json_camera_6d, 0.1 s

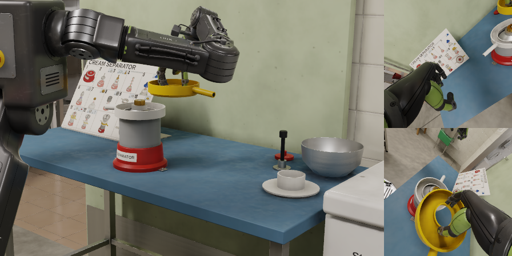R -55 -130 1777, 0 97 23, -76 -15 63, 63, tips 15 6 124, 24 84 125, 6 83 125, -10 43 56, -22 41 51. L -469 -224 1914, -1 98 21, -72 14 -69, 25, tips 16 -19 106, 17 -74 107, 7 -43 74, -10 -40 66, -21 -40 59. Base. Camera 524, 1 -98 -22
{"right": {"position": [-0.055, -0.130, 1.777], "rotation": [-0.644, 0.170, -0.746, -0.765, -0.148, 0.627], "gripper": 0.063, "thumb": [0.015, 0.006, 0.124], "index": [0.024, 0.084, 0.125], "middle": [0.006, 0.083, 0.125], "ring": [-0.010, 0.043, 0.056], "little": [-0.022, 0.041, 0.051]}, "left": {"position": [-0.469, -0.224, 1.914], "rotation": [0.699, 0.155, -0.698, -0.715, 0.138, -0.685], "gripper": 0.025, "thumb": [0.016, -0.019, 0.106], "index": [0.017, -0.074, 0.107], "middle": [0.007, -0.043, 0.074], "ring": [-0.010, -0.040, 0.066], "little": [-0.021, -0.040, 0.059]}, "base": [0.000, 0.000, 0.000]}

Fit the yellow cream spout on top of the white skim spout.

{"right": {"position": [-0.114, -0.144, 1.786], "rotation": [-0.651, 0.167, -0.741, -0.759, -0.150, 0.633], "gripper": 0.048, "thumb": [0.016, 0.031, 0.122], "index": [0.023, 0.070, 0.124], "middle": [0.006, 0.071, 0.123], "ring": [-0.011, 0.043, 0.056], "little": [-0.021, 0.041, 0.052]}, "left": {"position": [-0.469, -0.224, 1.914], "rotation": [0.699, 0.155, -0.698, -0.715, 0.139, -0.685], "gripper": 0.025, "thumb": [0.016, -0.019, 0.106], "index": [0.017, -0.074, 0.107], "middle": [0.007, -0.043, 0.074], "ring": [-0.010, -0.040, 0.066], "little": [-0.021, -0.040, 0.059]}, "base": [0.000, 0.000, 0.000]}
